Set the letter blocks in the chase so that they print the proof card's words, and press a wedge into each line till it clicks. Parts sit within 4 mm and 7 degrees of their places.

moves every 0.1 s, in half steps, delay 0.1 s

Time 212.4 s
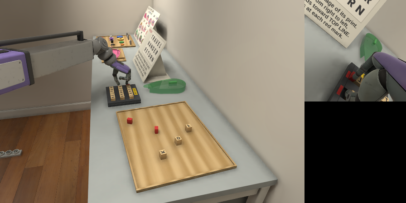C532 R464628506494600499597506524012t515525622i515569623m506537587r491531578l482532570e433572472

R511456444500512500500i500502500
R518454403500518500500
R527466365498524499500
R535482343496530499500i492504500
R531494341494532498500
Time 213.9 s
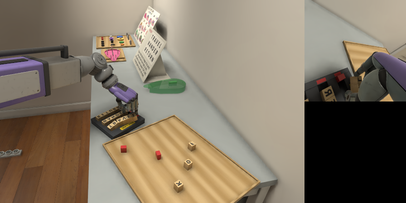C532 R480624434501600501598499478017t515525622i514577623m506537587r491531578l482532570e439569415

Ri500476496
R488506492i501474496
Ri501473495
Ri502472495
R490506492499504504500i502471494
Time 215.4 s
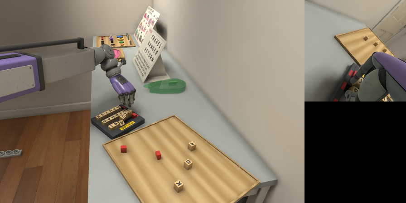C532 R477625450500600500573500432009t515525622i516562622m506537587r491531578l482532570e444571445

hold
Ri500502500
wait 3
R500500500
hold
hold
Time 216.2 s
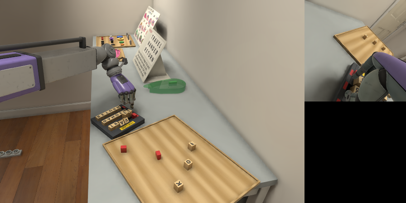C532 R477625451500600500572500431013t515525622i515570623m506537587r491531578l482532570e444571445

R499498496
hold
hold
R501498496502488501500
R503498492502476501500
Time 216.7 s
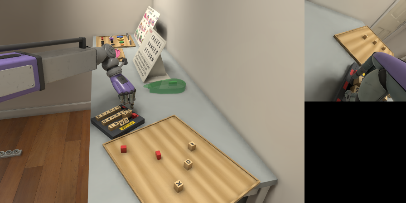C532 R477626451500600500573500431013t515525622i515570623m506537587r491531578l482532570e444571445

R506498487500462500500
R508498484500452500500
R510498482500442500500
R510496482502440501500
R508496482502438501500
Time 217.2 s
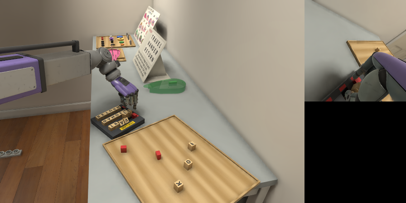C532 R480626447499600500596501470013t515525622i515570623m506537587r491531578l482532570e441571430

R509498480503438499500
R511498480501438498500
R510498482501438498500
R511498480502438501500
R509498480502440501500
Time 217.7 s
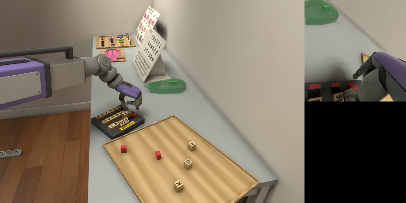C532 R482625443499600499597501526016t517522622i515570623m506537587r491531578l482532570e443570412

R511500480502442501500
R512500483503446499500t497504499
R511502485503458499500
R508504490502470501500t496505499
R502500494500484500500
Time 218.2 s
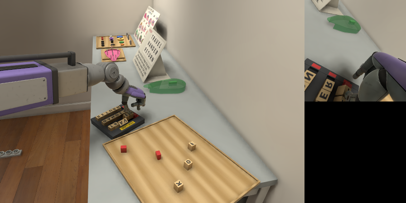C532 R484625440500600500578501563014t514524622i515570623m506537587r491531578l482532570e450570400

hold
hold
Rt501502500
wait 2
R504482493t502501500
R511462487
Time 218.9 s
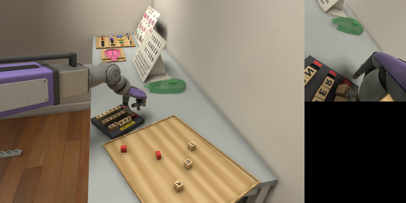C532 R484625439500600499576501565012t513526622i515570623m506537587r491531578l482532570e450569399

R518438479t501499500
R520426473
R517434474
R513452481t500499500
R507474492
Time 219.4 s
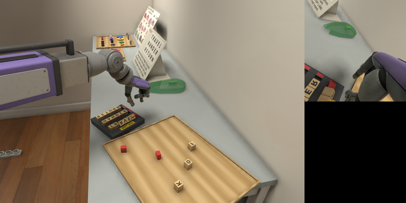C532 R489610434500600500576500565013t515525622i515570623m506537587r491531578l482532570e453556395

hold
R501498498
hold
hold
R498504499502512501500
R497510503502524501500
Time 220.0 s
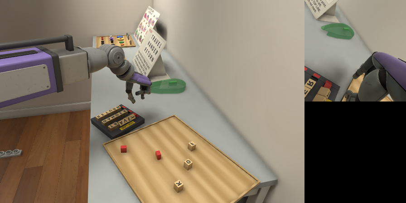C532 R489608434500600500577500564013t515525622i515570623m506537587r491531578l482532570e453556395

R496516507500540500500
R492522510500550500500
R492526510498558499500
R492528512498562499500
R492528512501564498500
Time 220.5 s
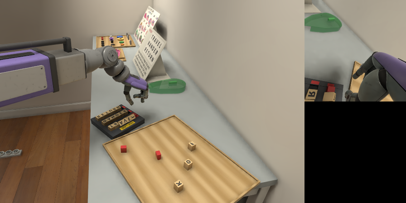C532 R488614436499600500596501527013t515525622i515570623m506537587r491531578l482532570e447561407

R492528512501564498500
R492528512498564499500
R492528512497562501500
R492526512500560500500
R493524508500554500500
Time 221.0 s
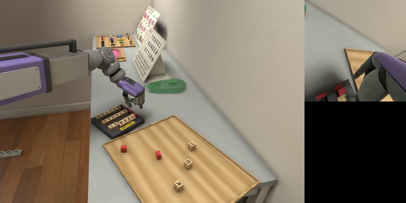C532 R486621440500600501596500472013t515525622i515570623m506537587r491531578l482532570e445568424

R494518506497542501500
R494512504497530501500
R497506501500516500500
R500502500500506500500
hold
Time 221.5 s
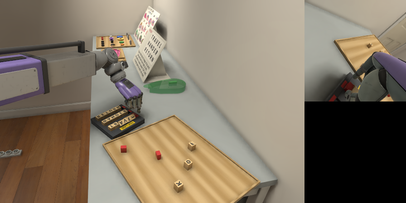C532 R484625442501600500584500445013t515525622i515570623m506537587r491531578l482532570e447571432

hold
hold
R499498497500488500500
R499498496500476500500
R500498494502460501500
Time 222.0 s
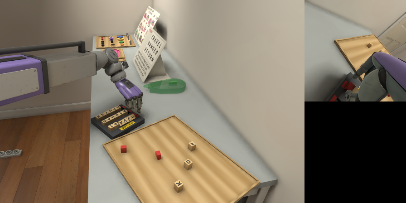C532 R485626442500600500585500447013t515525622i515570623m506537587r491531578l482532570e447571432

R500498494502450501500
R500498494500442500500
R500498494500440500500
R500498494502438501500
R500498494502438501500
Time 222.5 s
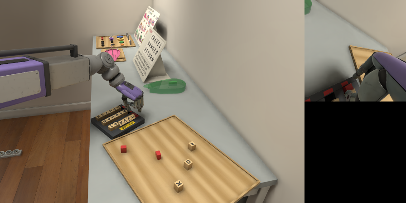C532 R485625441500600499600500495013t515525622i515570623m506537587r491531578l482532570e444570416

R500498494503438499500
R500498494503438499500
R500498494502438501500
R500496494502438501500
R500496494502436501500
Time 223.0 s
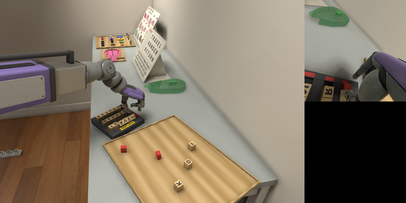C532 R485626440500600499588501548013t515525622i515570623m506537587r491531578l482532570e448570403

R501498492502438501500
R503498492502442501500
R502498494502446501500
R501496496502456501500
R501496496502470501500
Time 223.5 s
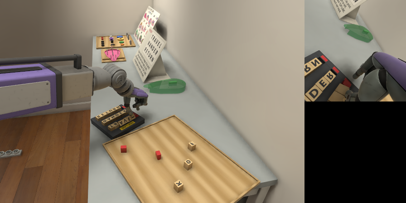C532 R485625439500600500552500585013t515525622i515570623m506537587r491531578l482532570e457570395

R499498497502484501500
hold
hold
R501498498
hold
R504488495
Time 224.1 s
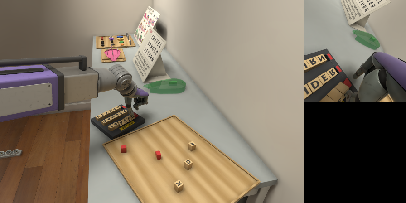C532 R485625439500600500543500590013t515525622i515570623m506537587r491531578l482532570e459570394

R511472493
R518450489
R526430486
R527428484
R522442486
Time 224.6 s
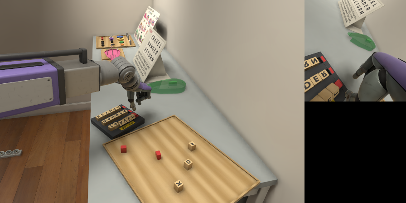C532 R489614437500600501543500590013t515525622i515570623m506537587r491531578l482532570e463560392

R514462490
hold
hold
hold
R498502499500510500500
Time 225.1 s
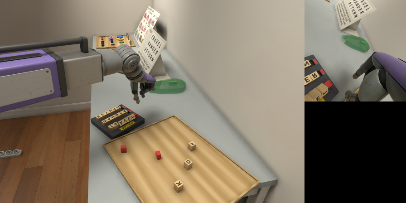C532 R491608435500600500543500590013t515525622i515570623m506537587r491531578l482532570e464556391

R497506501500524500500
R494510504500538500500
R492512504500550500500
R492516506500558500500
R492518506498560499500
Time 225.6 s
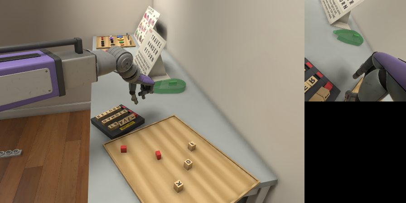C532 R490611436499600500568500573013t515525622i515570623m506537587r491531578l482532570e456558396

R491518508498562499500
R492518506498562499500
R492518506501562498500
R494518506499564497500
R492518506498562499500
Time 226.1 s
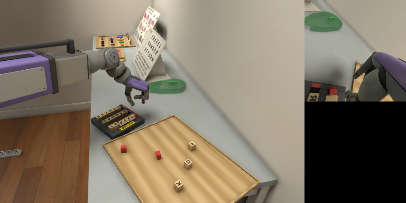C532 R488616438499600501597500526013t515525622i515570623m506537587r491531578l482532570e447563409

R492518506498562499500
R492518506500562500500
R494518506500564500500
R494518506497564501500
R492518506497562501500
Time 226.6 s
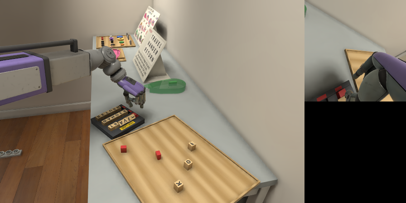C532 R486621440500600501595500470013t515525622i515570623m506537587r491531578l482532570e446567425

R492518506499558502500
R492516504499554502500
R495512502497542501500
R497508503497530501500
hold
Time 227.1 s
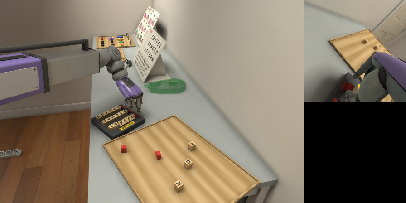C532 R485625442500600500573500431013t515525622i515570623m506537587r491531578l482532570e450571437

hold
R499498496500500500500
hold
hold
R501488498t500503500i500494499
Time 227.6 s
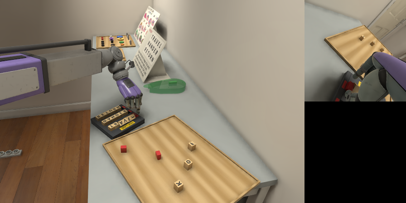C532 R485625442500600500570500428013t515525622i515570623m506537587r491531578l482532570e450571438

R501478498t500505500i501493499
R499470497
R499468497t500504500i500499500
R499466497502494501500t500504500i499501500
R501468496502486501500t500504500
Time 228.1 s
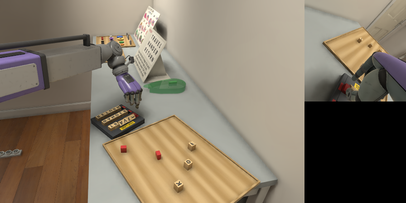C532 R485619442499600500571501429005t515531622i515564622m506537587r491531578l482532570e450565437

R505478491500470500500i500499500
R510488484500456500500i500501500
R511498480500446500500i500500501
R512506479501442498500i500498500
R512512479501440498500t500504499i500496500m500499499r500500499l501500500
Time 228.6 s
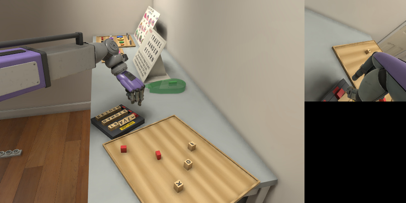C532 R487617439499600499592501462002t515533622i516564622m506537587r491531578l482532570e447563425

R512514479503440499500t500501500i500499500m501500500l501500501
R513514479502440501500t500499500i500499500
R511514480502440501500m500500501
R511516480503440499500t500499500
R511516480503440499500
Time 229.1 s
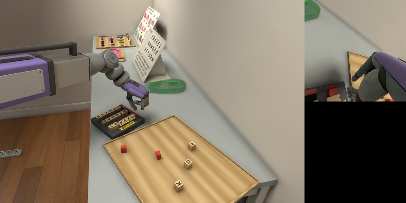C532 R490621435499600499599501515001t515533622i516562622m506536587r491532578l482532570e449566407

R511516480502440501500
R513516481502442501500
R510518482502444501500
R509518486503448499500
R505514491502460501500
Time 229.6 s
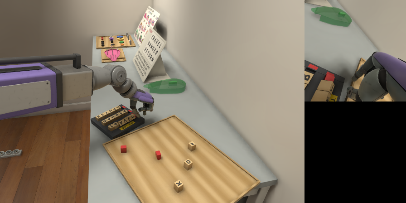C532 R493626431500600499579500561000t515534622i516562622m506536587r491532578l482532570e456570393

R502510494502472501500
R501506496502484501500
hold
hold
hold
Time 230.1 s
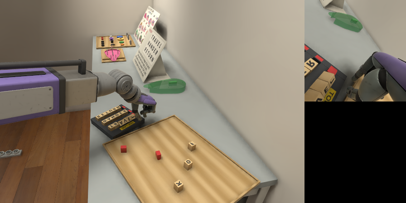C532 R493627430500600500570500572000t515534622i516562622m506536587r491532578l482532570e459571391

R499514497
R499530497500502500500
R501534498
R500528500
R498518499
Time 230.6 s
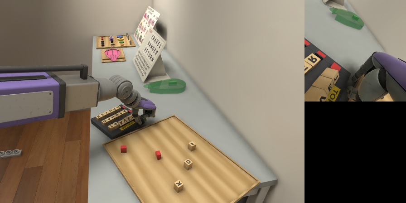C532 R493633430500600500571500571000t515534622i516562622m506536587r491532578l482532570e459576391

R496508501
R496502501
R497500503500498500500
R498498512500492500500
R497498520500486500500
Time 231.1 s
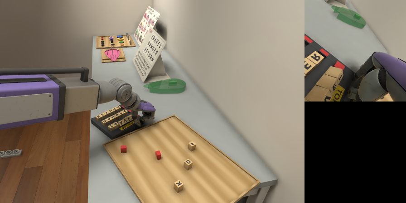C532 R493635432500600500569500572000t515534622i516561622m506536587r491532578l482532570e459578392

R495498526500484500500
R493498533500484500500
R489498539500482500500i499505501
R486498540502482501500i499507501
R485498539502480501500i499508501
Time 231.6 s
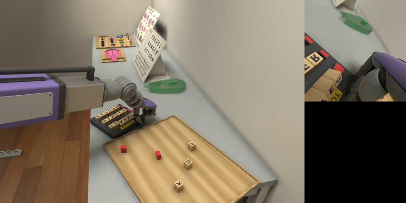C532 R493635437500600500558500581000t515534622i516557621m506536587r491532578l482532570e462578396

R485498537500480500500i499509501
R483500537500482500500i499508501
R481500536500482500500t501504499i499509502m500500499
R480500535499482502500t501508498i500501501m500499496r500499496l501500497
R485498531502482501500i501495500m500498496l502499496
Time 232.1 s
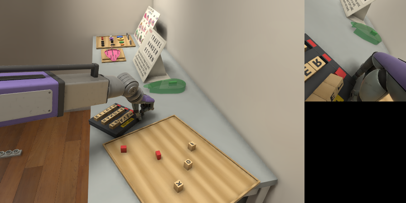C532 R491635444500600499546501589006t506529622i515566623m506536587r491532578l482532570e464578400

R485498531502482501500m500498496r500499496
R483498530502484501500i500495499m501498496r500499496l501499496
R481500531502484501500t514510499i500501500m500502504r500501503l500501502
R478500535499484502500t517513499r500501503l500501503
R478500535499484502500t521517499
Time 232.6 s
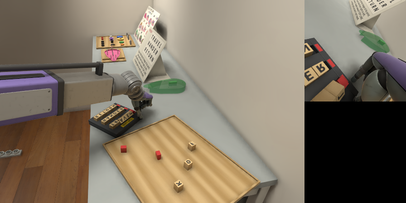C532 R488635450500600499530501595015t494518621i516561622m506535585r492531577l483531567e466579405

R476498534502484501500t525521499l500501502
R474498533502484501500t528525498l499501502
R474500531502486501500t530530497
R480500523t532532496
Rt533535493
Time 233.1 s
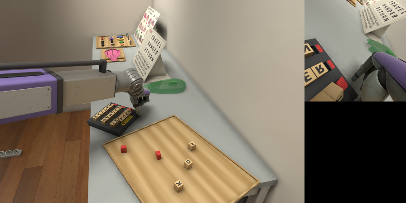C532 R486635455501600500516500599016t497518622i516562622m506536587r492532578l482532570e468579410

R485500512499502502500t533537491
Rt532537488
Rt529535486
Rt527531485
Rt524526486
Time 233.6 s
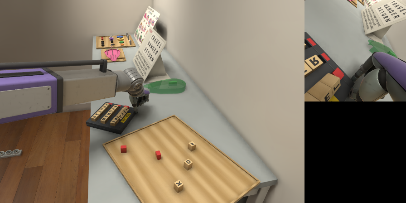C532 R485635456500600499516501599000t514538621i516562622m506536587r492532578l482532570e468579410

Rt520517489i499503501
R496494501t518508492i499507501
R506494496t516499495i499510501
R516494491t513490498i499511500
R523494487t511481501i500511500
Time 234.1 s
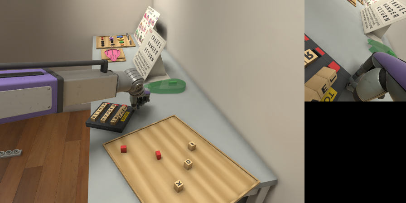C532 R487636456500600499517501599000t529544615i515571623m506537587r492532578l482532570e469579410

R523486487t507476503i500511500
R518474489t500472503i500511499
R513458494t485476505i500512499
R506446496t484481504i500511498
R493442489500512500500t484485503i500511498
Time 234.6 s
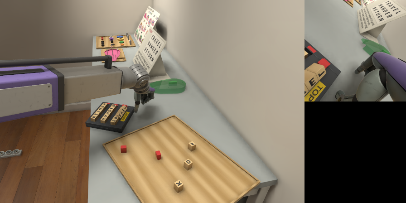C532 R491628454500600499517501599039t524508621i515589622m506537587r492532578l481532570e473573408

R481440481500530500500t491487501i500511498
R468452470500546500500t494487500i500510497
R458472462500556500500t497490500i500508498
R453488459501560498500t499494500
R452494456501562498500
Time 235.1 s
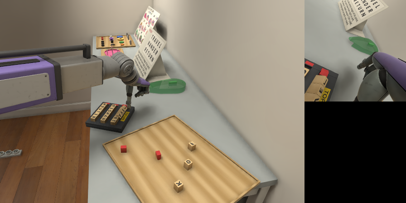C532 R485618447499600500550501587063t515491622i515602619m506537587r492532578l481532570e460565404

R452496456500564500500
R452496456498564499500
R452498456498564499500
R454500457498562499500
R452502456498562499500
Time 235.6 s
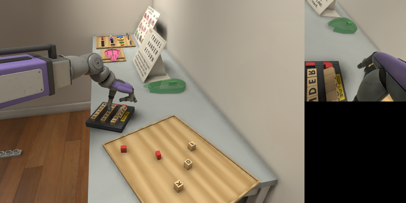C532 R471618435500600500591500541065t515490622i515603619m506537587r492532578l482532570e434563399

R452504456498562499500
R452506454497564501500
R454508455497564501500
R455510457497560501500
R458514462497556501500
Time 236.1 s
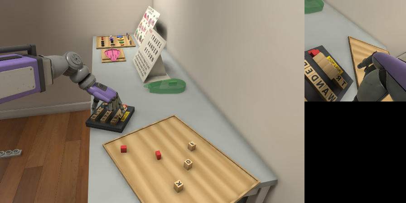C532 R459619424500600501599500487065t515490622i515603619m506537587r492532578l481532570e421565401

R466518469497548501500
R476522477497536501500
R486518487497522501500
hold
hold
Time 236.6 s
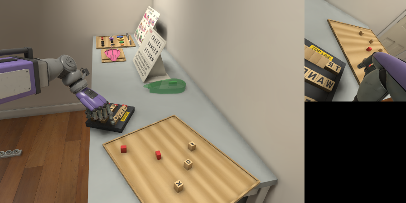C532 R454623420500600500592500461065t515490622i515603619m506537587r492532578l481532570e417568404

hold
R501500498500498500500
R504502499500490500500
R506506502500482500500
R507506504502478501500
R505508504502482501500
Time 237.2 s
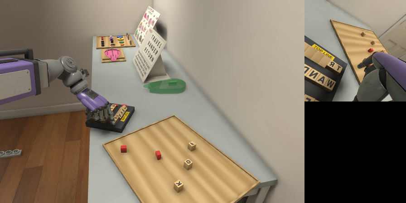C532 R454624420500600500595500469065t515490622i515603619m506537587r492532578l481532570e417569402

R502508501
R501510498500498500500
R501510498
R501510498
R501510498
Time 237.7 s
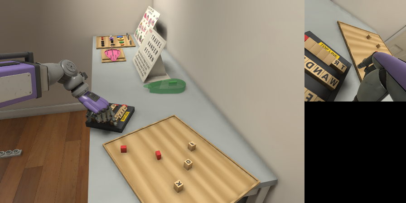C532 R455627421500600500597500474065t515490622i515603619m506537587r492532578l481532570e418571402

R499512497
R499512497
R501510498
R501508498
R501510498
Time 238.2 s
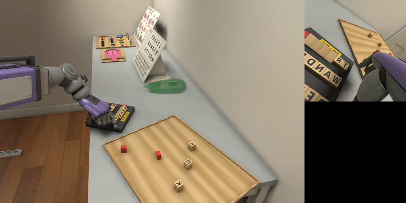C532 R455630421500600500597500474065t515490622i515603619m506537587r492532578l482532570e418574402

R500510500500498500500
R501510498
R501510498
R501512498
R501510498
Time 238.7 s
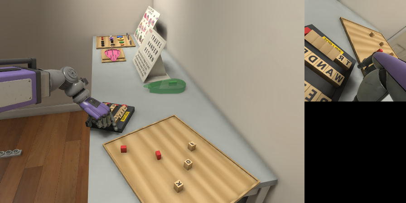C532 R455633421500600500597500475065t515490622i515603619m506537587r492532578l481532570e418576402

R500508500
R502506505
R504506508
R504504508
R506500508500498500500
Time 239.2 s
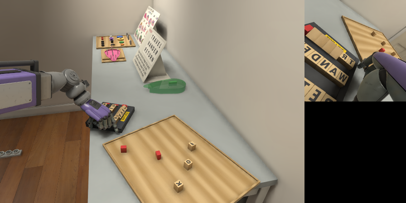C532 R455636422500600500597500475065t515490622i515603619m506537587r492532578l482532570e418578403

R508498509500496500500
R507498511t502500500i502501500
R509500511502496501500
R510500514t505501500i506502500
R511498518500494500500
